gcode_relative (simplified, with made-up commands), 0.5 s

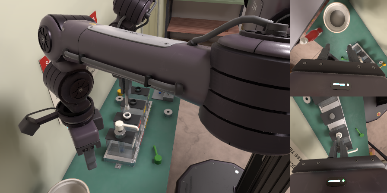R 471 80 967, 0 0 -100, -96 27 0, 8. L 482 364 994, 0 0 -100, 65 -76 0, 51. Base. Camera 285 657 1434, 16 -76 -63, -98 -21 0

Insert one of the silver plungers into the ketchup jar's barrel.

T1 G91 G1 X-0.7 Y7.0 Z-8.4 A-0.1 B-0.1 C0.2 S0.0
T2 G91 G1 X0.1 Y-0.3 Z0.1
